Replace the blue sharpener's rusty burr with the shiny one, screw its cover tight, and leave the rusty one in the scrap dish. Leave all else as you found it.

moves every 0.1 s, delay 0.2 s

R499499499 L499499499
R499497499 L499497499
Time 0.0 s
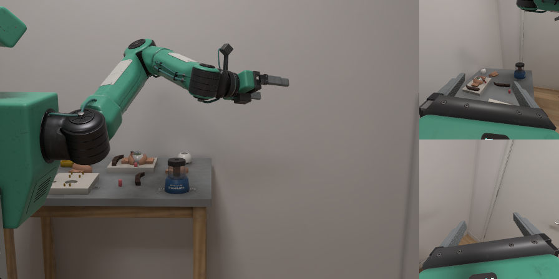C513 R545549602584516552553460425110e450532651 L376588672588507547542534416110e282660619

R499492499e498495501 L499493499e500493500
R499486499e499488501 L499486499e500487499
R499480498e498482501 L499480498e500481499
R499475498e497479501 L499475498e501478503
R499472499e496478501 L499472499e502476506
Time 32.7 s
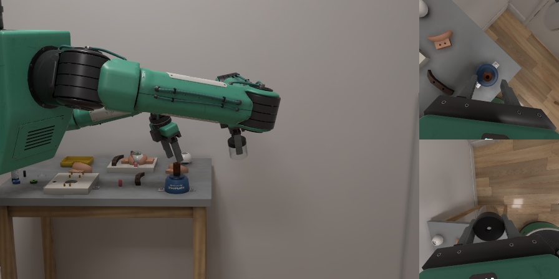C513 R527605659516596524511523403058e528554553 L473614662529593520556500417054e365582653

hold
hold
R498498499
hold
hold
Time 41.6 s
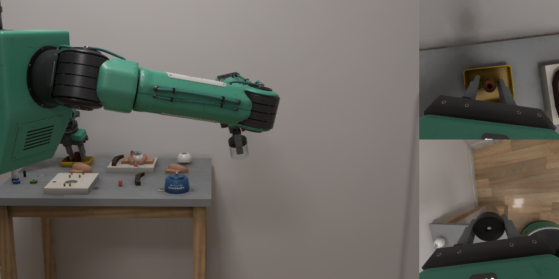C513 R526605659517596524510523403058e528554553 L371635743510593535596500471042e296584660

L496465493499499500500
L492459488500498500500
L487458482500497500500
L480470471500497500500
L474485462499497500500e467501486
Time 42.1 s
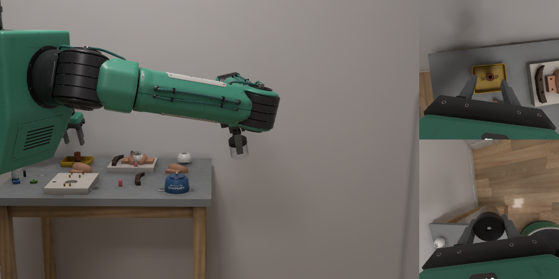C513 R526605659517596524510523403058e528554553 L368616738510593535596500473055e290578661

L470495456499496500500
L470499455500496500500
L470500455500496500500
L470501455499496500500
L470500455499496500500
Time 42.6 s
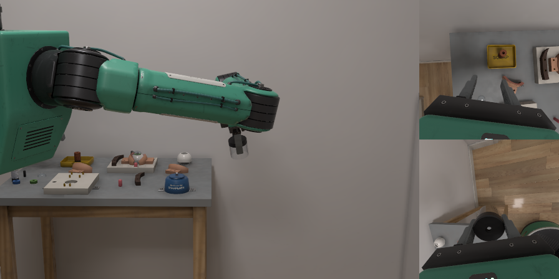C513 R526604659517596524510523403058e528554553 L354612716507593536598500480055e269577651

L470500455499497500500
L469501455499496500500
L470502456499496500500
L474507461500497500500
L478512469500497500500
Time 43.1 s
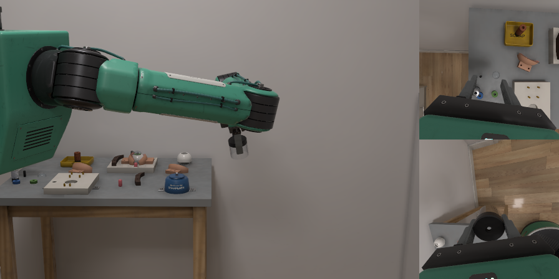C513 R526604659517596524510523403058e528554554 L339612695505593536599500486055e253570641

L484518478
L489521485499499500500
L493521491
L495519494500499500500
L497512497
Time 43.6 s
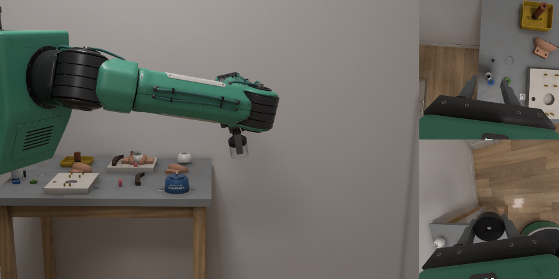C513 R526604659517596524510523403058e528554554 L330621682504593536599500489055e241560631

hold
hold
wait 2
L502508502500500500491
L503518505
L503522506
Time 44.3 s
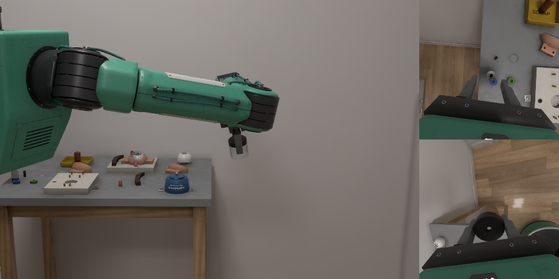C513 R526604659517596524510523403058e528554554 L330625682504593536600500490055e241562630

L501520506
L501518505
L501515505
R500499499 L500508503
L500502501
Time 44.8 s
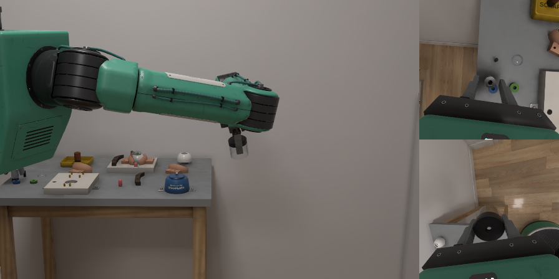C513 R526604659517596524510523403058e528554554 L331636685504593536600500490046e244569631

hold
L500499499500500500460
L499499499500500500460
L500499499500500500460
hold
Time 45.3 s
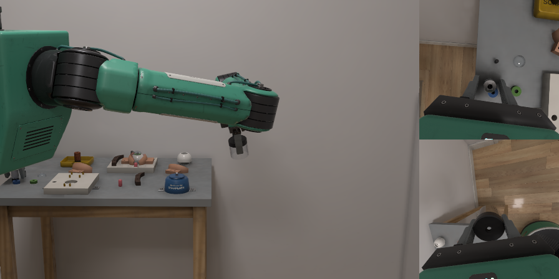C513 R526604659517596524510523403058e528554554 L331637686504593536600500490030e244570631

L500499499
hold
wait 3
L500487499
L501473499
L504460499500501500500
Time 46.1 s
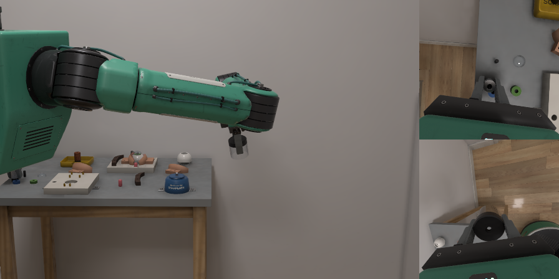C513 R526605659517596524510523403058e528554554 L331636686504593536600500490023e244569631

L510454497500503500500
L521454496500504500500
L533461494500504500500e524515521
L545476492500504500500e538529527
Re500497502 L553490491500504500500e548537528
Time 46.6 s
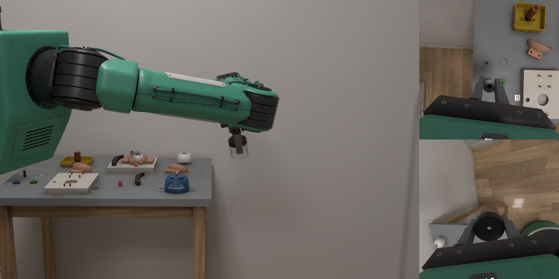C513 R526604659517596524510523403058e528554554 L340614685505593535599500485023e248568637

L556498490500504500500
L556499490501504500500
L555499489501504500500
L555498490500504499500e554513523
L555499490500504499500e552501525
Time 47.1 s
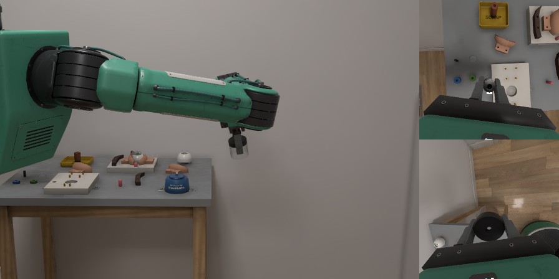C513 R526605659517596524510522403058e529553554 L366612681507593535598500479023e270583648

L555499490500504499500e551493525
L555499490500504499500e551488524
L554498490500504499500e552488520
L554499490500504500500e554495513
L554499490500504500500e553492511
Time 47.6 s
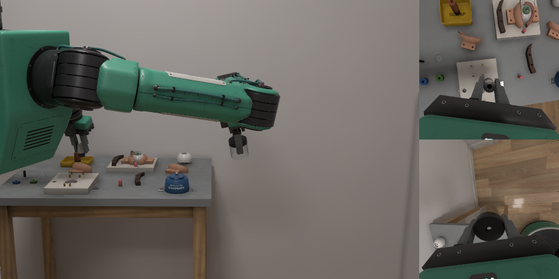C513 R526605659517596524510523403058e529553554 L399612676510593535596500471023e303582663

L554499490500504499500e553488509
L554498490500504499500e552491504
L554498490500504499500e553496498
L554498490500504499500
L554499490500504499500
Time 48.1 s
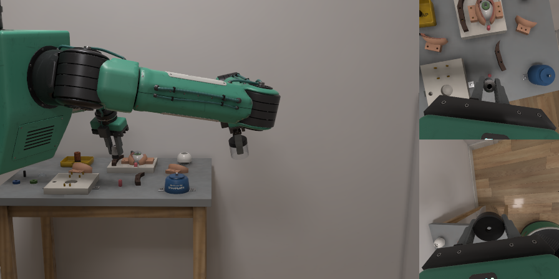C513 R526605659517596524510523403058e529553553 L426612671512593534594500465023e326579667

L554499490501504499500
L554498491501504499500
L553499491500504499500
L548500492500504499500
L542503494500503499500
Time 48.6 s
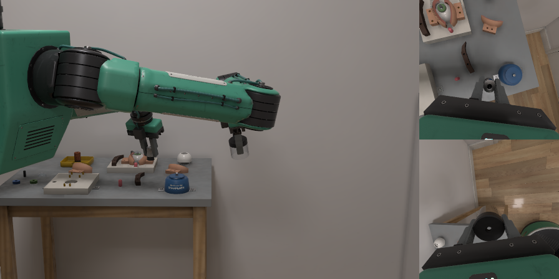C513 R526605659517596524510523403058e529553553 L459612666515593533591500458023e359575660

L530510498500502499500
L519517501500502499500
L509519502
L503517501
L500510500
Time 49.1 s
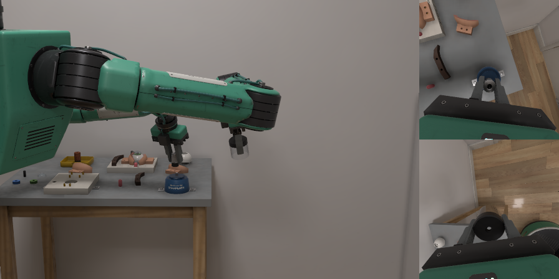C513 R526605659517596524510523403058e529553554 L474619665517593532589500454023e372574654

L499502499500501500500
L499498499
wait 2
L499500499
L499501499
L500502499500504500500
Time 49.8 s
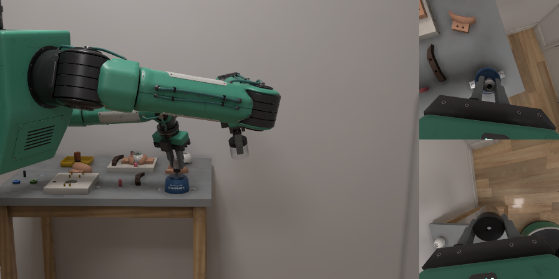C513 R526605659517596524510523403058e529553554 L475621666517593532588500453023e372575653

L500502499500511500500
L499502499500517500500
L499503499500519500500
L500502499500519499500
L500502499500518499500
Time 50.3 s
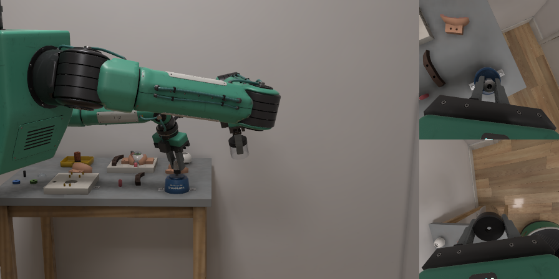C513 R526604659517596524510523403058e529553554 L475623665522593528579500438023e369575655

L500502499500518500500
L500502498500519500500
L500502498500519500500
L500502498500519500500
L500502498500519500500
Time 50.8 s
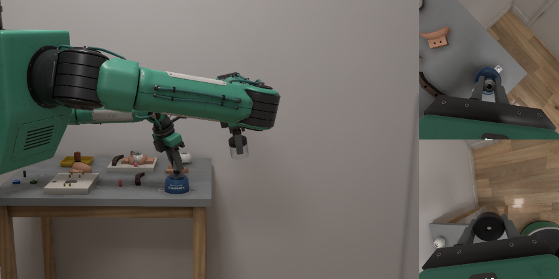C513 R526605659517596524510523403058e529553554 L475623665530593520556500417023e365574657

L500501498500519500500
L500501498499519499500
L499500499499519499500
L499500499500518499500
L499500498501518500500
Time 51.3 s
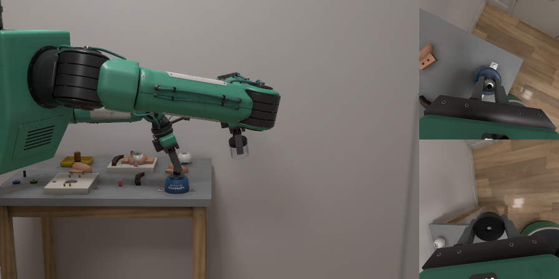C513 R526605659517596524510523403058e529553553 L476624664535593507521499402023e362573660

L499500498500519500500
L499498500500498500500
hold
hold
L498499499
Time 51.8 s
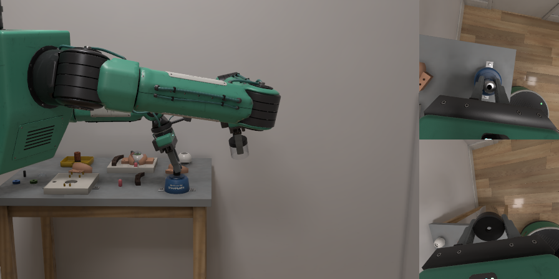C513 R526605659517596524509523403058e529553553 L476624664536593501502500400023e362572660

hold
hold
L499500500500496500500
L499501500500493500500
L498502499500494499500
L498503499
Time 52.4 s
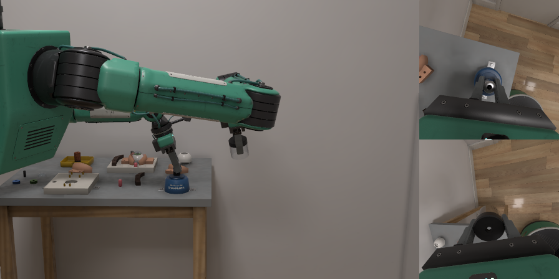C513 R526605659517596524510523403058e529553553 L476625664536593503510500401023e362573660

hold
hold
hold
L499499500500500500500
hold
hold
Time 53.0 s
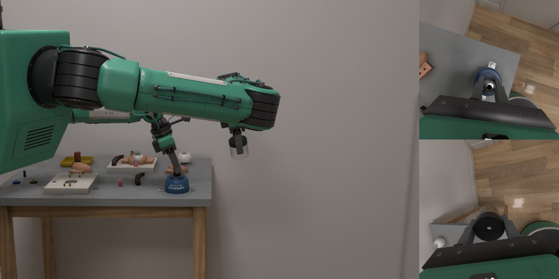C513 R526605659517596524510523403058e529553554 L476625664536593505514500401023e362573660

hold
L498499500500500499523
L499499499
L499499499500500500500
hold
hold
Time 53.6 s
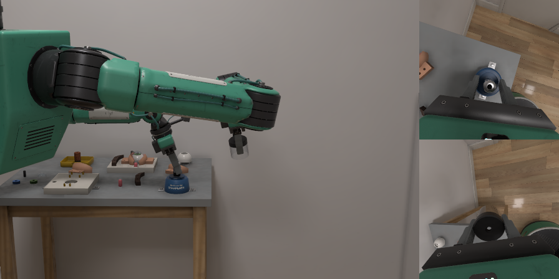C513 R526605659517596524510523403058e529553554 L476625664537593505514500401046e362573660

R494498500499497500500 L498493500
R487498501498493500500 L497483500500500501500
R480498502497488500500 L491473500
R475498502496484500500 L481466499
R471497502495483500500 L468469500500497500500
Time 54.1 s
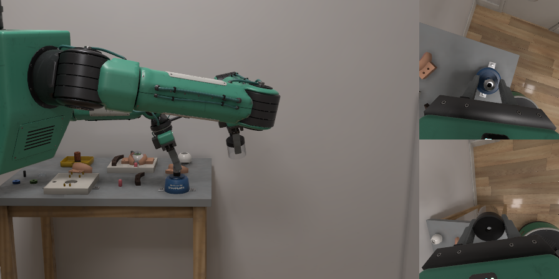C513 R522604659514596523519520404058e528553555 L474619664536593505514500401046e361570662

R470497503495483500500 L456480500500494500500
R472498503495482501500 L449490500500493500500
R472498502495482501500 L447493500499493501500
R473497502495483501500 L447495499499492501500
R473497502495483500500 L448495499499492501500
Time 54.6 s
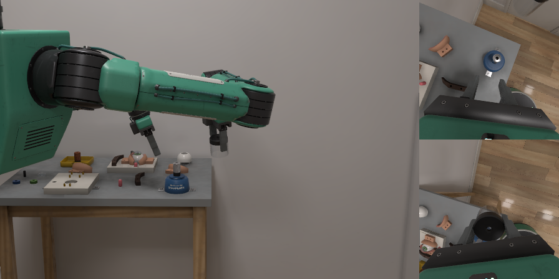C513 R509604661507598518546513412058e526552560 L455609664536593508522500402046e345568668

R473497502495483500500 L447495500500492501500
R472498502495482500500 L447494500500492501500
R472498502495482501500e491498519 L447495500499492501500
R473498502495483501500e491496519 L449495500499492501500
R474497502495483500500 L456496500500493501500
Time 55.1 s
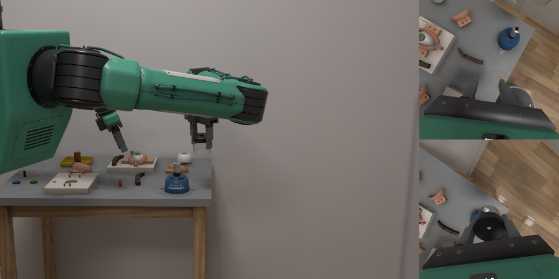C513 R493603662502600509574505433058e522552570 L425606664533594513537500407046e316569671

R473497502496483500500 L466497500500494500500
R474502502496485501500 L480498499
R476509502496488501500 L492499499
R480514502498492500500 L499499499500500501500
R485516501500496500500
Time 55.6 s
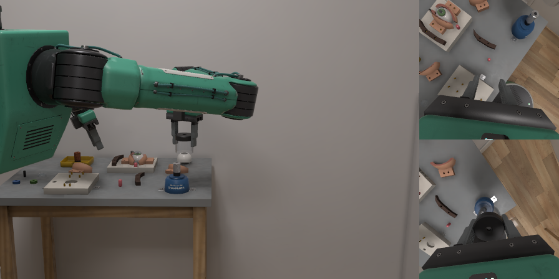C513 R480605664500600501590501457058e517552579 L410605664532594515545500411046e302568669

R491512500500499500500
hold
R498500499
hold
hold
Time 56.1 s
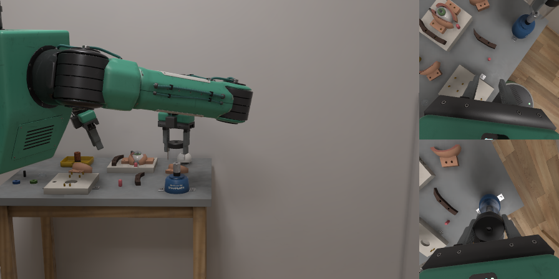C513 R475610665500600500592500460058e515554581 L410605664531594515545500411046e302568669

hold
R500499499
R501499499
R502500499
hold
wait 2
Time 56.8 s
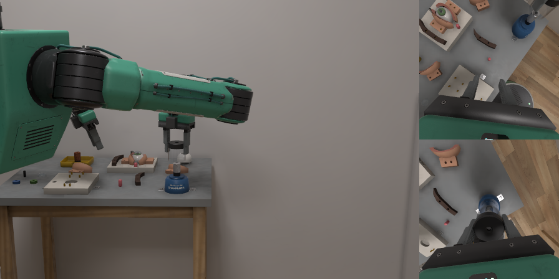C513 R476610665500600500592500460058e515554581 L410605664531594515545500411046e302568669

R499511498
R498524498
R498529499
R499525499
R500518499
R500511499
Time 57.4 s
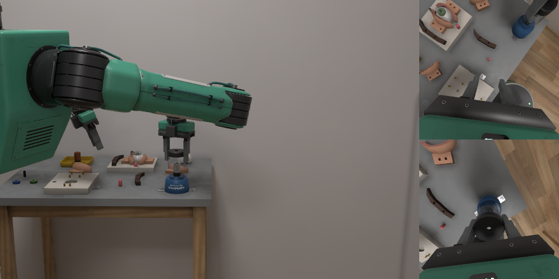C513 R475620664500600500592500460058e514560580 L410605664531594515545500411046e302568669

R499505499
hold
hold
R499503499500523500500e499501501
R499503499500546500500
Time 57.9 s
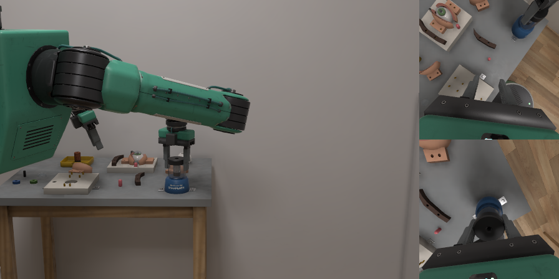C513 R476624664500600500592500460058e513561580 L410605664531594516545500411046e302568669

R499503499500556500500
R499503499500557500500
R500503499499557500500
R500503499499557500500
R500503499499558500500e496508501
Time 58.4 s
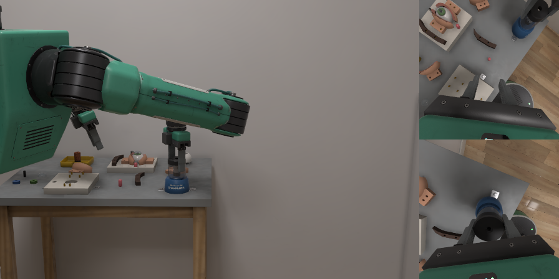C513 R476624664500600500531500405058e512564580 L410605664531594515545500411046e302568669

R500503499499558500500
R500503499499557500500
R500503499498557500500
R499503498498558501500
R499503498498558501500e495510501
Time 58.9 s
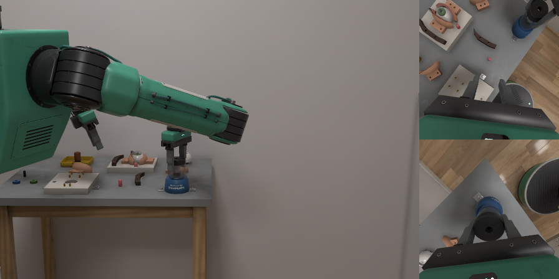C513 R476624665500600501433501425058e511569579 L410605664531594515545500411046e302568669

R499503498498557501500
R499503498498557501500
R499503498499557501500
R499503499499557501500
R499503499499557501500e493512500
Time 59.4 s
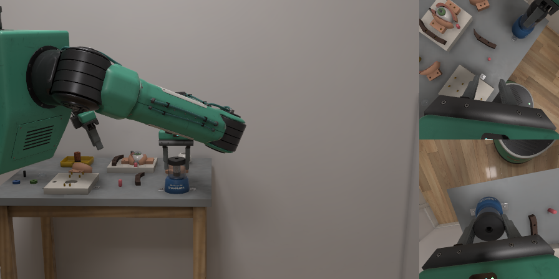C513 R476624665501600501402501520058e509575578 L410605664531594515545500411046e302568670

R499502499499558501500
R499502499499558501500
R499502499500557501500 L499500500
R499501499500557501500e491513500
R499501499499558501500
